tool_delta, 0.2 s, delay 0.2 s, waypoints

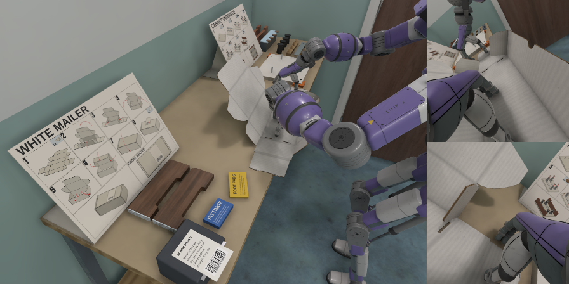R 333 637 1151, 8 100 -4, -92 9 37, 61, tips 15 8 124, 21 84 125, 4 85 125, -12 86 121. L 253 638 880, 0 100 1, -33 1 -95, 91, tips 15 6 125, 21 -99 126, 3 -99 124, -13 -102 122. Base. Camera 1455, 0 63 77, 100 1 0

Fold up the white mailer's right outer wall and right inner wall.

R500496504501500500502t500500501i501503500m500501499r500500500 L503501498499501501501t501499500i500497499m501498501r500501500 B500501500
